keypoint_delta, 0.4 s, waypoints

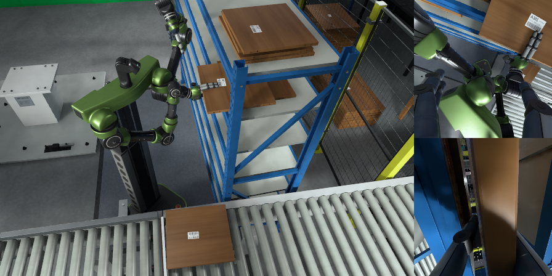R 47 1103 1326, 96 -19 19, -19 -98 -4, 11, tips 0 -14 156, 12 14 156, -12 14 156. L -164 900 1452, 11 99 4, 44 -1 -90, 126, tips 0 75 145, 12 -74 147, -12 -74 147. Camera 1864, 0 76 65, 100 0 0

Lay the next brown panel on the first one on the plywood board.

R509493505466409525458436521t500573451i500468488m500469489 L498500500500499500500500500
